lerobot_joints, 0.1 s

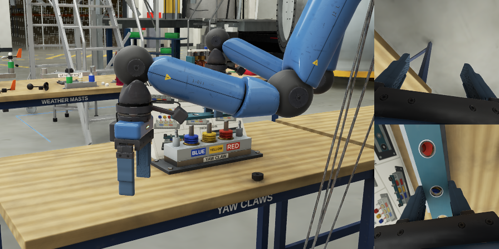R joints -1 1 115 0 -114 -43, 434 -207 167, 4 0 -100, -70 71 -2, 42. L joints 25 17 91 0 -108 -25, 491 408 148, 0 0 -100, 0 100 0, 94. Torso joints 834. Base. Camera 211 1253 463, 20 -95 -22, -98 -21 1
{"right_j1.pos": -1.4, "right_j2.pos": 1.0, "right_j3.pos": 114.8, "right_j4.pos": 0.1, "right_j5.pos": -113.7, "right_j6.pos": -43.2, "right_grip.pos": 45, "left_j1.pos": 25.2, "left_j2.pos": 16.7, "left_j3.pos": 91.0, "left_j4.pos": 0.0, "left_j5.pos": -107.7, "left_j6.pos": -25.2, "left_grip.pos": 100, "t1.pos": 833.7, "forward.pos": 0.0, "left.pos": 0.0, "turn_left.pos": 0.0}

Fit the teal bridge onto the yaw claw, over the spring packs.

{"right_j1.pos": 0.5, "right_j2.pos": 3.0, "right_j3.pos": 111.5, "right_j4.pos": -0.1, "right_j5.pos": -113.4, "right_j6.pos": -44.4, "right_grip.pos": 35, "left_j1.pos": 25.3, "left_j2.pos": 16.6, "left_j3.pos": 91.1, "left_j4.pos": 0.0, "left_j5.pos": -107.7, "left_j6.pos": -25.3, "left_grip.pos": 100, "t1.pos": 834.0, "forward.pos": -0.1, "left.pos": 0.0, "turn_left.pos": 0.0}
